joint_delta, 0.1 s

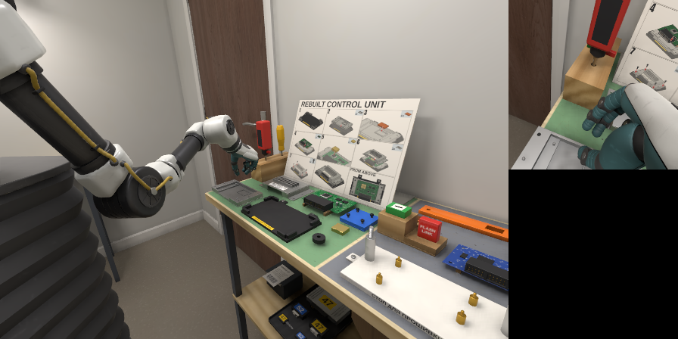R joints 20 7 86 -3 -64 48, 583 -292 72, 24 29 -93, 77 -64 0, 18, tips 15 30 124, 23 63 126, 6 63 125, -10 40 66, -22 39 59. Torso joints 442. Base. Camera -199 -581 356, 90 28 -32, 26 -96 -9

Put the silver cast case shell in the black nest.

R503502485501511500501t500500500i500500500m500500500r500500500l500500500 B500500500
